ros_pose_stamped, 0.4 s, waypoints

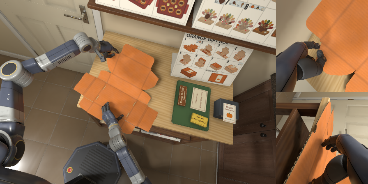R 446 6 926, 75 2 -66, 1 100 4, 93, tips 15 -7 124, 22 101 125, 4 100 125, -12 101 122, -28 100 104. L 681 186 1051, -4 2 -100, -94 32 4, 0, tips 33 -78 95, 27 -115 119, 6 -40 64, -10 -37 59, -22 -38 54. Base. Camera 269 -149 1876, 35 9 -93, 47 -88 9
right_pose: {position: {x: 0.4456, y: 0.0057, z: 0.9261}, orientation: {x: 0.014, y: 0.910, z: 0.018, w: 0.414}}
right_gripper: {position: 0.0928}
right_thumb: {thumb_x: 0.0152, thumb_y: -0.0073, thumb_z: 0.1240}
right_index: {index_x: 0.0217, index_y: 0.1006, index_z: 0.1248}
right_middle: {middle_x: 0.0041, middle_y: 0.1002, middle_z: 0.1254}
right_ring: {ring_x: -0.0125, ring_y: 0.1009, ring_z: 0.1217}
right_little: {little_x: -0.0280, little_y: 0.1005, little_z: 0.1044}
left_pose: {position: {x: 0.6813, y: 0.1856, z: 1.0506}, orientation: {x: 0.581, y: -0.814, z: -0.018, w: 0.010}}
left_gripper: {position: 0.0000}
left_thumb: {thumb_x: 0.0330, thumb_y: -0.0778, thumb_z: 0.0947}
left_index: {index_x: 0.0275, index_y: -0.1150, index_z: 0.1195}
left_middle: {middle_x: 0.0059, middle_y: -0.0401, middle_z: 0.0644}
left_ring: {ring_x: -0.0096, ring_y: -0.0374, ring_z: 0.0588}
left_little: {little_x: -0.0219, little_y: -0.0379, little_z: 0.0545}
base: {forward: 0.0000, left: 0.0000, turn_left: 0.000}

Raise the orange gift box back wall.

right_pose: {position: {x: 0.4449, y: 0.0050, z: 0.9171}, orientation: {x: 0.011, y: 0.914, z: 0.011, w: 0.406}}
right_gripper: {position: 0.0776}
right_thumb: {thumb_x: 0.0243, thumb_y: -0.0007, thumb_z: 0.1252}
right_index: {index_x: 0.0283, index_y: 0.0963, index_z: 0.1259}
right_middle: {middle_x: 0.0042, middle_y: 0.0998, middle_z: 0.1254}
right_ring: {ring_x: -0.0124, ring_y: 0.1006, ring_z: 0.1217}
right_little: {little_x: -0.0280, little_y: 0.1006, little_z: 0.1047}
left_pose: {position: {x: 0.5942, y: 0.1924, z: 1.1000}, orientation: {x: 0.538, y: -0.842, z: -0.041, w: 0.027}}
left_thumb: {thumb_x: 0.0329, thumb_y: -0.0785, thumb_z: 0.0948}
left_index: {index_x: 0.0304, index_y: -0.1032, index_z: 0.1233}
left_middle: {middle_x: 0.0056, middle_y: -0.0397, middle_z: 0.0650}
left_ring: {ring_x: -0.0096, ring_y: -0.0376, ring_z: 0.0588}
left_little: {little_x: -0.0218, little_y: -0.0380, little_z: 0.0545}
base: {forward: -0.0001, left: 0.0001, turn_left: 0.000}
